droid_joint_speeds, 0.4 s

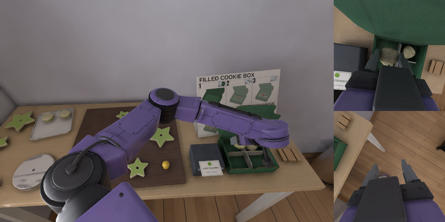R joints 127 80 52 132 -86 -80 78, 476 -292 187, 47 0 -88, 0 -100 0, 66. L joints 83 22 86 83 21 114 -106, 597 122 104, 31 36 -88, 75 -66 0, 53. Torso joints 810. Base. Head 46 45. Camera 107 58 669, 49 51 -71, 72 -69 0

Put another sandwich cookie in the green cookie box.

[0.00, 0.01, 0.00, 0.00, 0.00, 0.00, 0.00, 0.30, -0.20, -0.03, -0.03, -0.20, -0.03, -0.28, 0.09, 0.46, 0.000, 0.000, 0.000, 0.000, 0.00, 0.00]
